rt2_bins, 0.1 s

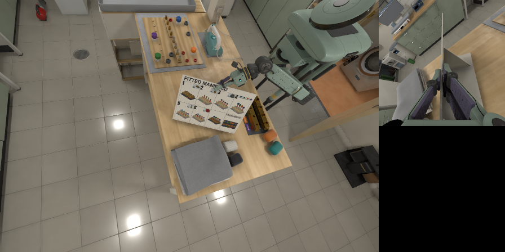R 825 120 258, 78 -8 -62, -46 -75 -48, 2. Base. Camera 1278 486 939, -30 -28 -91, -91 37 19

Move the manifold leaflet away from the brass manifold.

0 135 132 128 128 128 138 255 128 128 128
